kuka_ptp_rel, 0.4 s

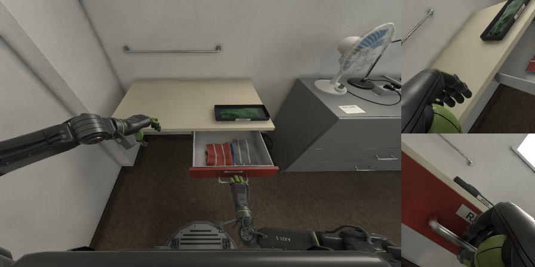R joints 12 43 -87 107 -71 -79 114, 349 -153 692, 71 0 -70, 70 0 71, 6, tips 15 40 124, 21 61 125, 4 61 126, -13 63 122, -28 58 110. L joints 75 72 -82 128 53 -45 39, 454 201 926, 19 -11 -98, -85 48 -22, 62, tips 15 -8 124, 21 -85 126, 4 -85 125, -13 -86 121, -28 -88 110. Torso joints 379. Base. Head 0 49. Camera 99 1 1345, 66 0 -75, 0 -100 0

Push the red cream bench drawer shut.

R: PTP_REL {A1 0.04, A2 0.17, A3 0.03, A4 0.16, A5 0.04, A6 0.04, A7 -0.01}
R: GRIP(0.0)
R: SET_thumb({thumb_x 3.1, thumb_y 21.8, thumb_z -13.1})
R: SET_index({index_x -1.0, index_y -12.5, index_z -5.1})
R: SET_middle({middle_x 0.0, middle_y -6.1, middle_z -3.4})
R: SET_ring({ring_x 1.0, ring_y -3.3, ring_z -1.0})
R: SET_little({little_x 1.2, little_y -1.9, little_z -1.3})
L: PTP_REL {A1 0.00, A2 0.03, A3 0.00, A4 0.05, A5 -0.03, A6 -0.01, A7 0.03}
L: GRIP(62.1)
